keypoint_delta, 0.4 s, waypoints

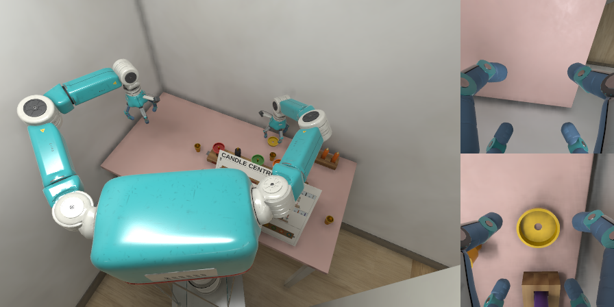R 225 1097 826, -1 100 0, 95 1 32, 87, tips 0 -50 123, 50 0 123, 0 50 123, -51 0 123. L -356 843 738, 0 100 1, 47 1 -88, 78, tips 0 45 123, 45 0 123, 0 -45 123, -45 0 123. Base. Camera 1177, 0 84 54, 100 0 0

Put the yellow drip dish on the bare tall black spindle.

R500517501506501503494500499t500504500i496500500m500496500r504500500 L500500500502500495498500503t500500500i500500500m500499500r500500500 B500500500
